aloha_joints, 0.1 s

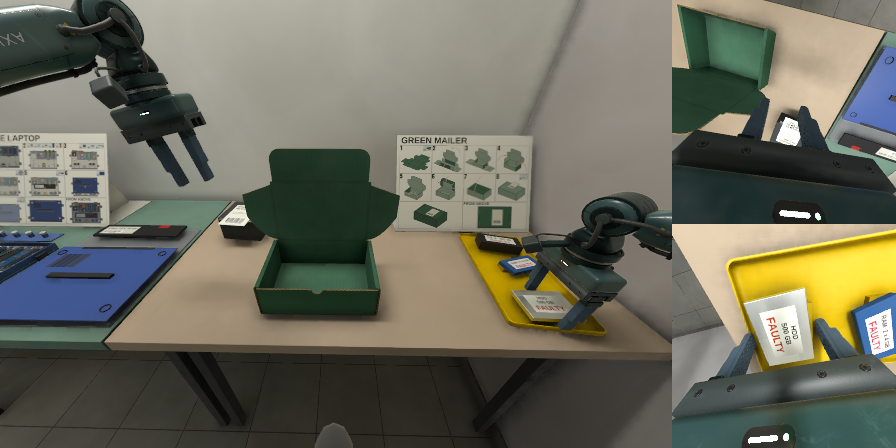R joints 115 78 -119 101 -85 85 -65, 415 -435 26, 0 1 -100, 100 -5 0, 84. L joints 127 41 -108 71 -55 100 -150, 508 254 263, 0 -21 -98, 2 98 -21, 40. Torso joints 257. Base. Camera 118 0 406, 84 -1 -54, -1 -100 0
[2.220, 0.720, -1.882, 1.239, -0.966, 1.746, -2.619, 0.37, 2.012, 1.355, -2.076, 1.758, -1.489, 1.480, -1.143, 0.76, 0.257, 0.000, 0.000, 0.000]

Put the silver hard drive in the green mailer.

[2.219, 0.720, -1.882, 1.239, -0.966, 1.746, -2.619, 0.37, 2.010, 1.353, -2.076, 1.757, -1.490, 1.474, -1.143, 0.44, 0.256, 0.000, 0.000, 0.000]
